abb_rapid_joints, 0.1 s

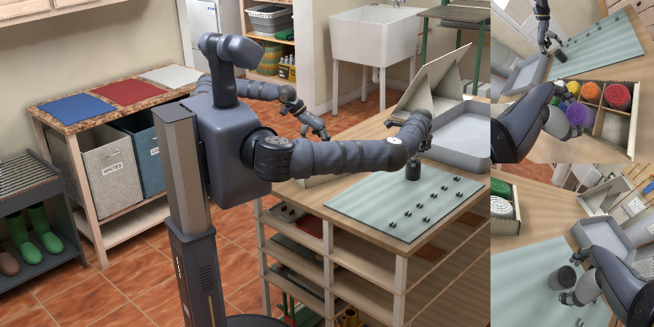R joints 81 20 -84 54 88 -51 -11, 718 -79 88, 0 0 -100, 73 68 0, 67, tips 15 6 124, 24 88 125, 6 88 125, -10 40 66, -21 39 60. L joints 81 66 -89 117 81 -49 4, 486 198 107, 0 0 -100, -66 75 0, 46, tips 15 -15 124, 24 -77 125, 6 -76 125, -10 -42 56, -22 -42 51. Torso joints 672. Base. Camera -542 -1297 973, 39 80 -45, 87 -48 -9
T_ROB_R: MoveAbsJ [80.5,19.6,-83.8,53.8,87.8,-50.7,-11.5], vmax, fine, tool0;
T_ROB_R: g_MoveTo 67.3;
T_ROB_R: Set_thumb [14.6,5.7,124.4];
T_ROB_R: Set_index [23.8,88.0,125.4];
T_ROB_R: Set_middle [6.3,88.0,125.4];
T_ROB_R: Set_ring [-10.0,40.0,66.1];
T_ROB_R: Set_little [-21.2,38.9,59.8];
T_ROB_L: MoveAbsJ [81.1,65.6,-88.9,117.3,81.0,-48.7,4.1], vmax, fine, tool0;
T_ROB_L: g_MoveTo 46.3;
T_ROB_L: Set_thumb [15.0,-15.1,124.5];
T_ROB_L: Set_index [23.7,-76.7,125.4];
T_ROB_L: Set_middle [6.4,-76.0,125.1];
T_ROB_L: Set_ring [-9.9,-42.3,55.8];
T_ROB_L: Set_little [-21.8,-42.1,50.6];
Set_torso [672.1];
Set_base [0.0,0.0,0.0];

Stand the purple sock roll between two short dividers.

T_ROB_R: MoveAbsJ [79.7,19.5,-83.8,53.7,87.4,-49.9,-11.6], vmax, fine, tool0;
T_ROB_R: g_MoveTo 67.4;
T_ROB_R: Set_thumb [14.7,5.4,124.4];
T_ROB_R: Set_index [23.7,87.5,125.4];
T_ROB_R: Set_middle [6.2,88.2,125.4];
T_ROB_R: Set_ring [-10.1,40.1,65.8];
T_ROB_R: Set_little [-20.9,38.9,59.8];
T_ROB_L: MoveAbsJ [78.8,65.4,-89.7,116.8,78.7,-46.4,4.2], vmax, fine, tool0;
T_ROB_L: g_MoveTo 31.7;
T_ROB_L: Set_thumb [15.9,-30.0,122.5];
T_ROB_L: Set_index [22.8,-68.4,124.4];
T_ROB_L: Set_middle [6.4,-68.7,123.3];
T_ROB_L: Set_ring [-10.2,-41.7,56.1];
T_ROB_L: Set_little [-21.1,-41.3,50.9];
